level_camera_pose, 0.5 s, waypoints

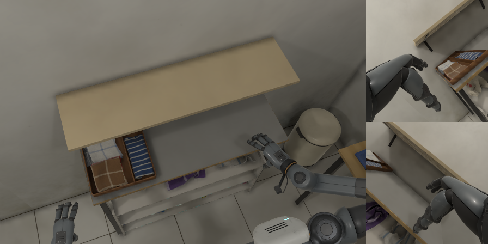R 336 1323 588, -30 85 43, -48 -52 71, 96, tips 17 -13 122, 29 106 124, 6 107 124, -18 107 121. L -354 1317 312, -4 86 51, 10 51 -86, 96, tips 17 13 122, 29 -106 124, 6 -107 125, -18 -107 121. Base. Camera 1501, 2 88 48, 100 -3 0
R584831397470585543452448571096t500500500i500500500m500500500r500500500 L412829328496586551510551414096t500500500i500500500m500500500r500500500 B500500500

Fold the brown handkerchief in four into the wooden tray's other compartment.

done
